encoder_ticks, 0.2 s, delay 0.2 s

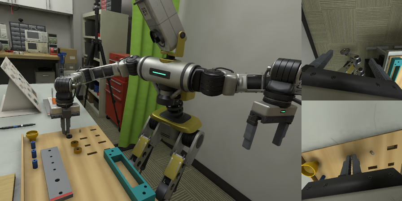R joints 60 52 -66 106 -108 94 -26, 428 -242 37, 1 0 -100, -97 25 -1, 6. L joints 81 128 -64 133 -73 99 -113, 170 450 206, 0 0 -100, 86 -51 0, 110. Torso joints 311. Base. Camera 743 481 441, -74 -60 -30, -65 75 11
2725,2643,1298,3251,821,3113,1747,6,2965,3502,1321,3557,1217,3179,764,110,311,0,0,2048

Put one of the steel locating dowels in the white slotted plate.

2759,2750,1351,3300,901,3159,1696,0,2965,3502,1322,3557,1217,3179,764,110,311,0,0,2048
